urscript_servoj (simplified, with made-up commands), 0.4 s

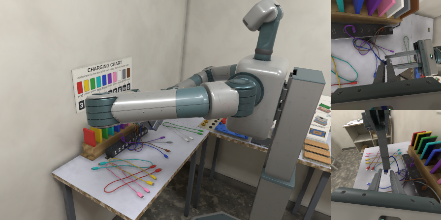R joints 69 38 -94 111 -85 29 -16, 522 43 134, 0 82 -57, 96 -17 -24, 30. L joints 86 44 -103 116 -87 45 -114, 528 66 151, 0 -56 -83, 0 -83 56, 7. Torso joints 766. Base. Camera -51 961 733, 44 -80 -41, -86 -50 6
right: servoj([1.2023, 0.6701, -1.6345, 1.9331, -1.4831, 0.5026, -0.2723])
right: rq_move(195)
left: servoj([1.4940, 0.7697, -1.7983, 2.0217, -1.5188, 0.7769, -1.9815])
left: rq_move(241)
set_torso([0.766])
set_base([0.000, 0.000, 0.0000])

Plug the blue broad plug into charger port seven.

right: servoj([1.2270, 0.7255, -1.6349, 1.9679, -1.4661, 0.5473, -0.2780])
left: servoj([1.5011, 0.7598, -1.8042, 2.0218, -1.5436, 0.7820, -1.9506])
left: rq_move(255)
set_base([0.000, 0.000, -0.0004])
